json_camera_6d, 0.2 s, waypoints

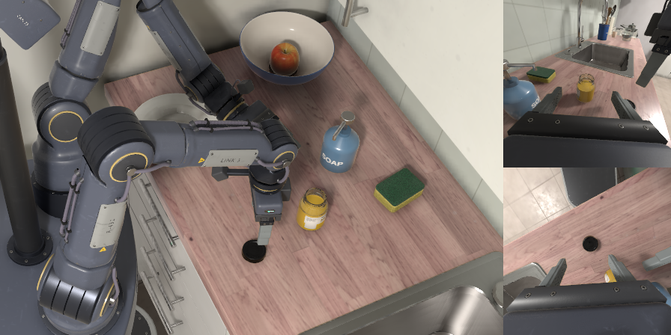R 17 101 1608, -9 63 77, -11 -78 62, 80. L 55 -17 1724, 69 72 -10, -66 55 -51, 95. Camera 1445, 9 -62 -78
{"right": {"position": [0.017, 0.101, 1.608], "rotation": [-0.990, 0.034, -0.138, -0.113, -0.779, 0.617], "gripper": 0.080}, "left": {"position": [0.055, -0.017, 1.724], "rotation": [0.312, -0.416, -0.854, -0.658, 0.554, -0.510], "gripper": 0.095}}

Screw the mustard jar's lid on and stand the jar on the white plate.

{"right": {"position": [0.013, 0.131, 1.654], "rotation": [-0.773, 0.447, -0.451, -0.628, -0.642, 0.441], "gripper": 0.080}, "left": {"position": [0.081, 0.028, 1.739], "rotation": [0.312, -0.417, -0.854, -0.656, 0.555, -0.511], "gripper": 0.095}}
